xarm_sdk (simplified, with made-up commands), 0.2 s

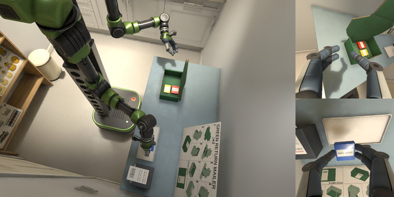R 455 -454 1014, 14 1 -99, -3 100 0, 43, tips 0 -29 145, 12 31 146, -12 30 146. L 479 228 1050, 63 -49 -60, -35 -87 35, 26, tips 0 22 146, 12 -21 147, -12 -21 147. Base. Camera 476 -634 2105, -8 40 -91, 97 22 1
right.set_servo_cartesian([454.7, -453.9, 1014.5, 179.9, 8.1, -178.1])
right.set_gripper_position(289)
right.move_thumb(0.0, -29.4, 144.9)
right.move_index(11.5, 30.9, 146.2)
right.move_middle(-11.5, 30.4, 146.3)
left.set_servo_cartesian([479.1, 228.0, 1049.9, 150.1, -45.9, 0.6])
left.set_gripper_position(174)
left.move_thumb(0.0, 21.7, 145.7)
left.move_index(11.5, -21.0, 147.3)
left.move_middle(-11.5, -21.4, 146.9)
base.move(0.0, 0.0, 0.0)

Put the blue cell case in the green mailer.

right.set_servo_cartesian([455.2, -449.7, 1014.8, 180.0, 8.1, -178.1])
right.set_gripper_position(191)
right.move_thumb(0.0, -16.0, 141.1)
right.move_index(11.5, 21.7, 144.5)
right.move_middle(-11.5, 18.7, 144.1)
left.set_servo_cartesian([478.9, 228.1, 1050.0, 150.0, -46.0, 0.6])
left.set_gripper_position(175)
left.move_thumb(0.0, 22.0, 145.8)
left.move_index(11.5, -20.9, 147.3)
left.move_middle(-11.5, -21.4, 147.0)
